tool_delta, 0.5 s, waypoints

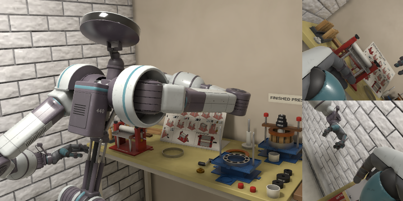R -82 433 1617, -1 99 12, -99 -3 12, 44, tips 22 15 149, 21 107 154, 9 54 93. L -408 593 1528, 97 4 -22, -23 3 -97, 60, tips 21 -18 153, 30 -98 155, 6 -98 154. Base. Camera 675, -1 20 98, 100 5 0

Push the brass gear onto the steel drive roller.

R571381490493507426476t502515484i503480481m500501500 L500500500500500500499t500500500i500500500m500500500 B500500500
